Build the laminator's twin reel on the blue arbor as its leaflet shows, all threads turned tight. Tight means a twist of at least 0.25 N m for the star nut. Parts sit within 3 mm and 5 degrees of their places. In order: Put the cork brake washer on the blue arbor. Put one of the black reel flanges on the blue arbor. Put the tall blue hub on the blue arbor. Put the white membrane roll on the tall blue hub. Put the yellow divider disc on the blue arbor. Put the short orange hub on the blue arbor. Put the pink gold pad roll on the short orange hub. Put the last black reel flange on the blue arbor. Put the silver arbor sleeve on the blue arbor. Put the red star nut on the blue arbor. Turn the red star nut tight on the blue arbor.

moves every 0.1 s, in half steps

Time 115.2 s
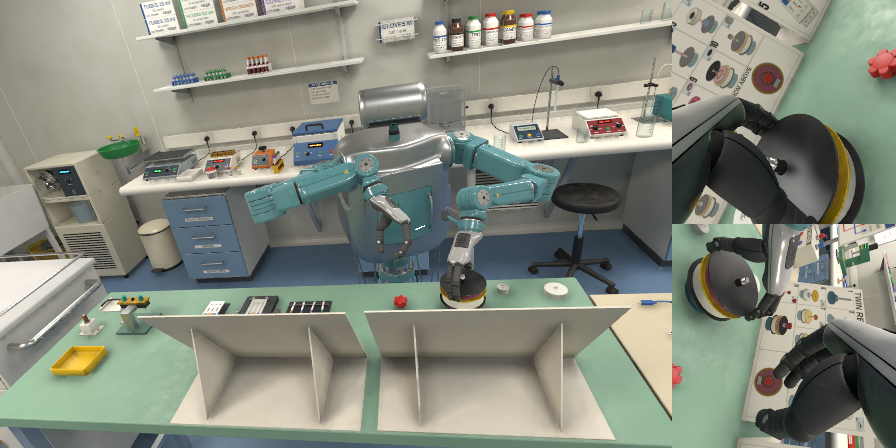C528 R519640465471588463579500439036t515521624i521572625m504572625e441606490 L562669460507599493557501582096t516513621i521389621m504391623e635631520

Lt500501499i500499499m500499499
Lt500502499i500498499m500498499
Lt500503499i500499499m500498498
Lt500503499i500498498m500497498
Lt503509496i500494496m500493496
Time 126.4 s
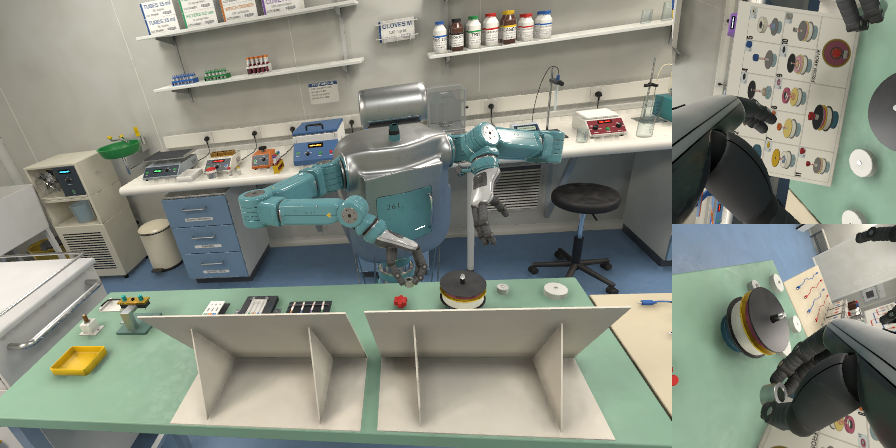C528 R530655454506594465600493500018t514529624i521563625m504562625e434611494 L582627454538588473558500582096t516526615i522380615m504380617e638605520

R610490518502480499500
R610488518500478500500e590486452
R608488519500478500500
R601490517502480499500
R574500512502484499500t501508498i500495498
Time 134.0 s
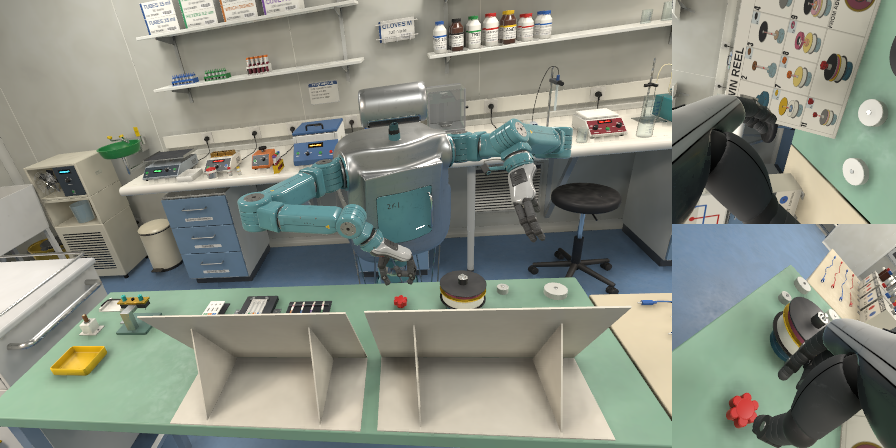C528 R523666469500600500599500486029t515516624i515575625m506544574e432614496 L604627453542588480543500590096t516526615i522380615m504380617e648605529

Ri500502500
hold
R500508500500504500500
R501524502500508500500
R501544502500514500500
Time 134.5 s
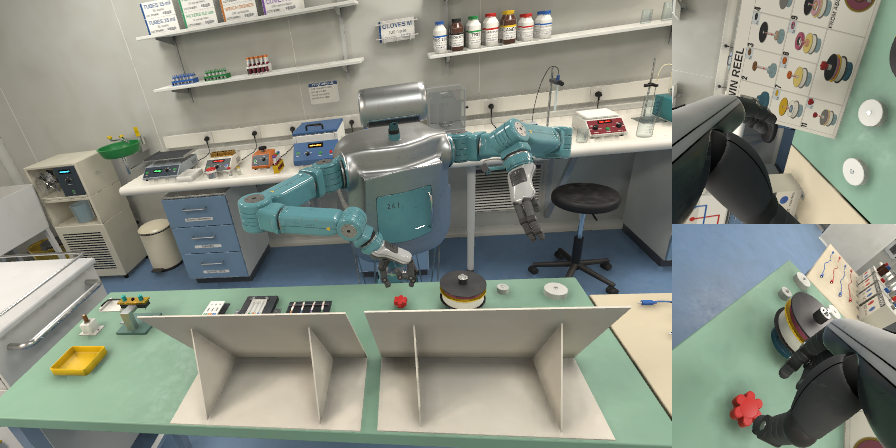C528 R523669469500600500598500482030t515515624i515578625m506544574e432614496 L604627453542588480543500590096t516526615i522380615m504380617e648605529

R500560500500518500500
R498562501500516500500
R498554501
R500534500500502500500
R500516500
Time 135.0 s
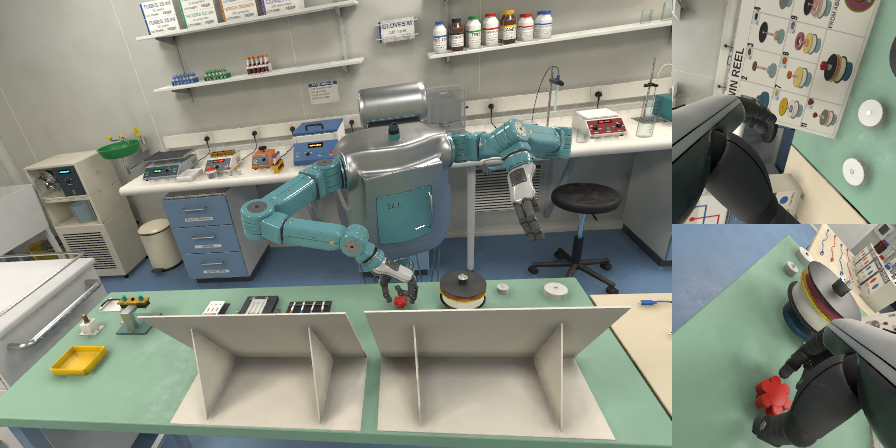C528 R523682469500600500596500474030t515515624i515578625m506544574e432620496 L604627453542588480543500590096t516526615i522380615m504380617e648605529

hold
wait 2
Rt500505500i500495500
hold
Ri500495500
Rt500504500i500495500
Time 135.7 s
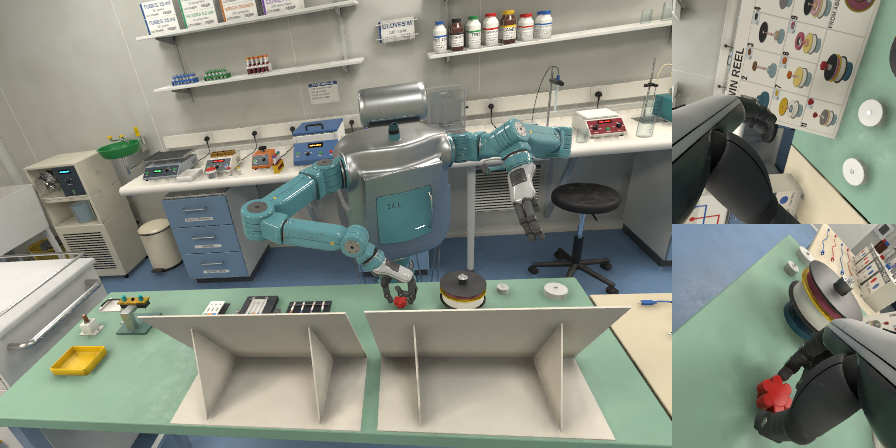C528 R523682469500600500597500474025t515519624i515574625m506544574e432620496 L604627453542588480543500590096t516526615i522380615m504380617e648605529

Ri500495500
Rt500503500i500495500
Rt500503500i500495500
Rt500503500i500495500
Rt500499500i500499499
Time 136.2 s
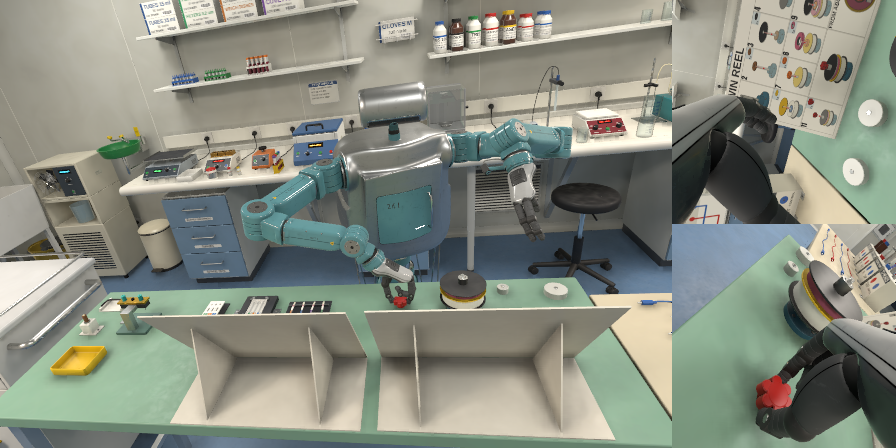C528 R523682469500600500597500474018t515523624i515568626m506544574e432620496 L604627453542588480543500590096t516526615i522380615m504380617e648605529

Rt500503500i500496499m500500499
Rt500508499i501492498m500500497
Rt501510498i501491498
R500494500t500510498i501490498m500500497
R500482500t501510498m500500497e499484498
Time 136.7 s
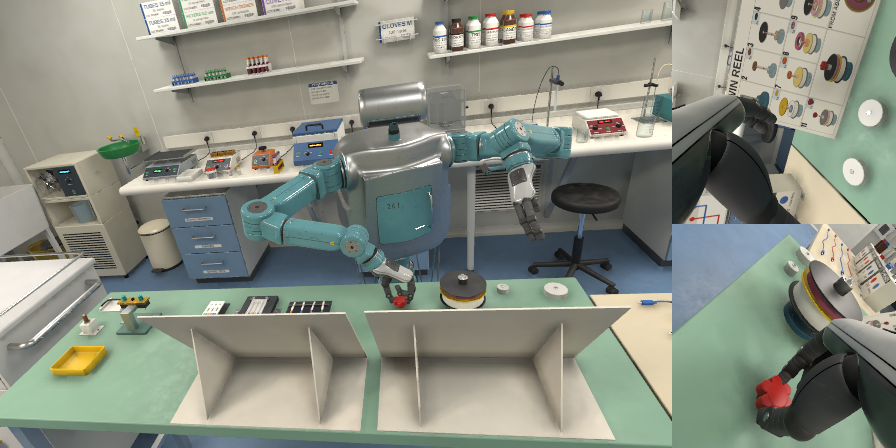C528 R523682469500600500597500474016t515524624i515566625m506544572e432620496 L604627453542588480543500590096t516526615i522380615m504380617e648605529

R500464500m500500497
R502444499m500500497
R500440500
R500452500m500500497
R500472500t500506499i501494499m500500497
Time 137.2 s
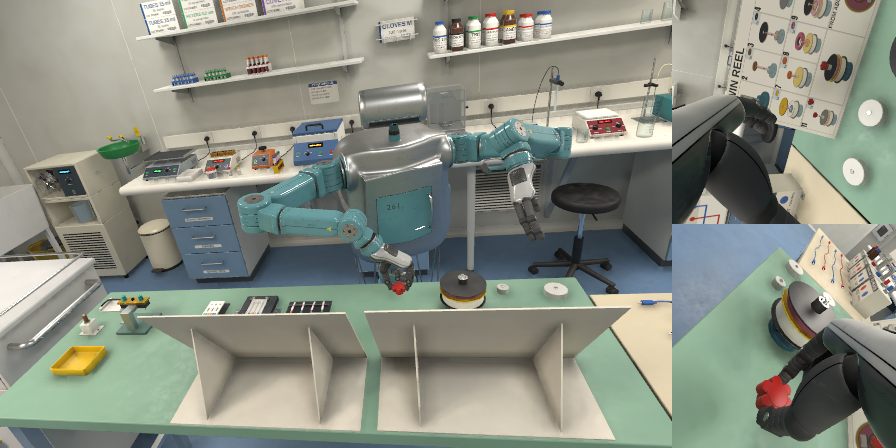C528 R523670469500600500597500474016t515523624i515566625m507544567e431615496 L604627453542588480543500590096t516526615i522380615m504380617e648606528

Rt500505499i501496499
hold
R500500500m500500501
Ri500495499
R502498499 L501498502500498500500
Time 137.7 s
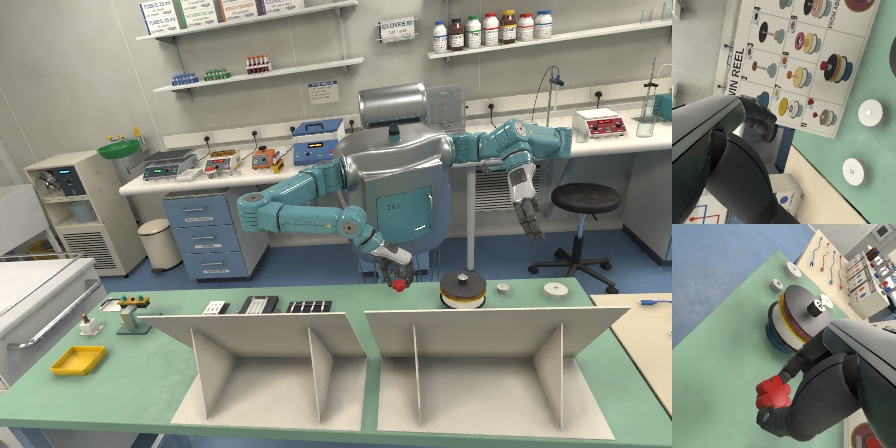C528 R523668469500600500597500474017t515523624i516567626m507544566e431614496 L604627453542588480543500590096t516526615i522380615m504380617e648606528

R514492496500496500500 L509492511500496500500
R529484491500490500500 L522482523500494500500
R554470484500482500500 L542468542500490500500
R574456479500474500500 L555456558500486500500
R587448478500470500500 L564450567500482500500
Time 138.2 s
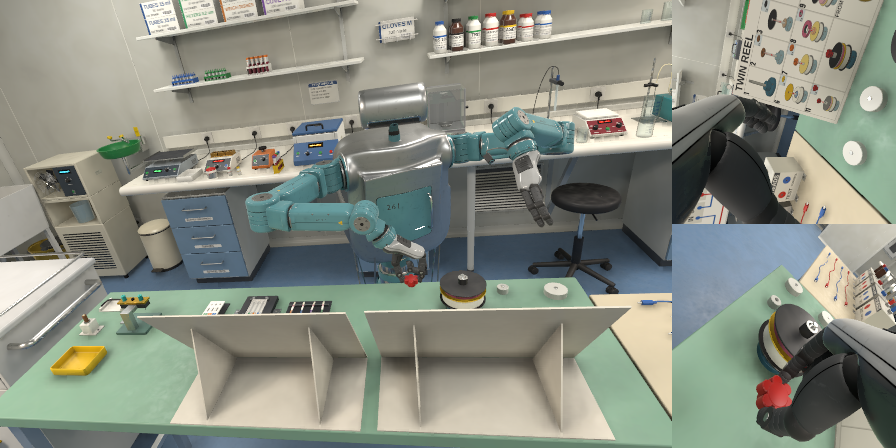C528 R533662466500600500599500486017t515524624i515567626m507544566e441612489 L612621462544588483536501593096t516526615i522380615m504380617e653603534

R591446478500470500500t500506499i501493498e598476455 L562450564500482500500
R592444480500468500500t500507499i501492498m500501499 L548462551502486499500
R590446480500468500500t500508499i501491498m500501498 L531474534502492499500
R586464480500468500500t501510498i502490498 L516488515502496499500
R577482480500470500500t501511498m500500498 L504496505
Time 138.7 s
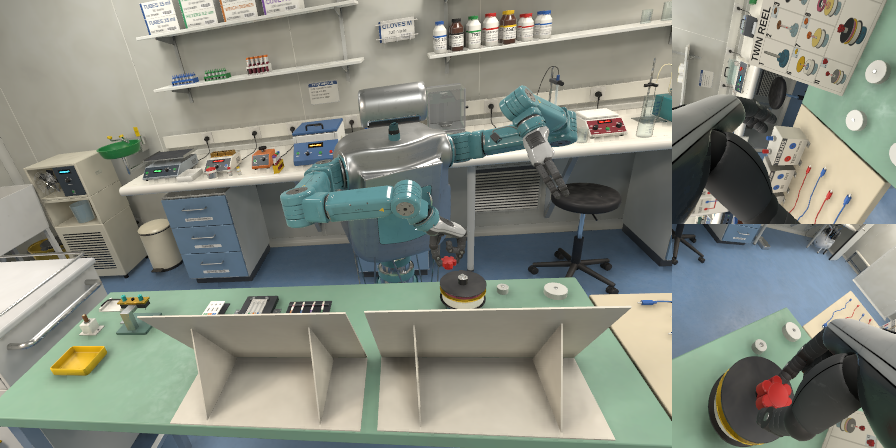C528 R557649461499600501599501515017t515524624i515566625m507545565e468608480 L622612473545588487527500596096t516526615i522380615m504380617e659600543

R550506488497478499500
R518524496497490499500i501490497
R502522499i501489497
R500508500500500500500t501507499i500493498
R500500500t501504499i500496499 L502500499
